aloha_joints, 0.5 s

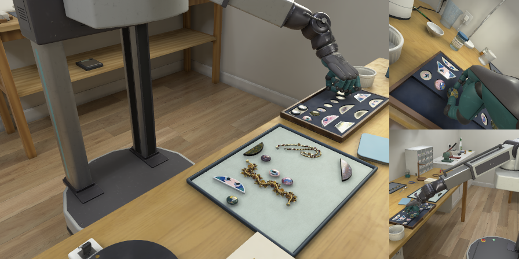R joints -43 69 157 -37 -44 64, 602 423 771, 4 0 -100, 100 1 4, 4, tips 18 30 104, 18 65 106, 7 32 70, -8 29 65, -17 30 57. Torso joints 697. Base. Camera 989 -554 1234, -63 57 -53, 67 74 0
[-0.750, 1.202, 0.157, -0.653, -0.772, 1.115, 0.04, 0.018, 0.030, 0.104, 0.018, 0.065, 0.106, 0.007, 0.032, 0.070, -0.008, 0.029, 0.065, -0.017, 0.030, 0.057, 0.697, 0.000, 0.000, 0.000]

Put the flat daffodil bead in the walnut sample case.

[-0.747, 1.188, 0.160, -0.660, -0.759, 1.124, 0.00, 0.018, 0.036, 0.102, 0.020, 0.057, 0.102, 0.007, 0.032, 0.070, -0.009, 0.029, 0.063, -0.016, 0.031, 0.057, 0.697, 0.000, 0.000, 0.000]
